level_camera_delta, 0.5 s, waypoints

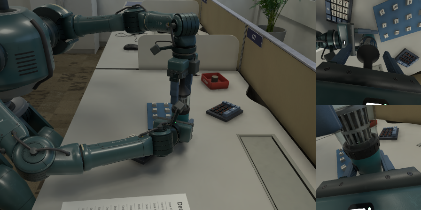R 88 473 830, 33 21 92, 94 0 -34, 53. L 80 372 810, 1 100 0, 48 0 88, 85. Base. Camera 528, 1 45 89, 100 -2 0

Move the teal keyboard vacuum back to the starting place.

R500501500499500500491 L500419509 B500500500
